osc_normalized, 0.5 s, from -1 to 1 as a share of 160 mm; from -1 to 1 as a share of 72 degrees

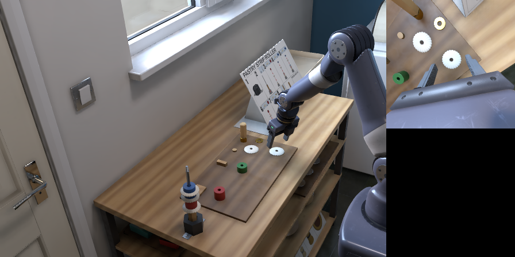R 512 -208 66, 26 -13 -96, -43 -90 0, 72. Base. Camera -26 1044 984, 51 -68 -53, -83 -55 -9

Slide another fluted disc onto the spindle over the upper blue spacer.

[0.027, -0.010, -0.136, 0.000, 0.000, 0.000, -0.30, 0.000, 0.000, 0.000]
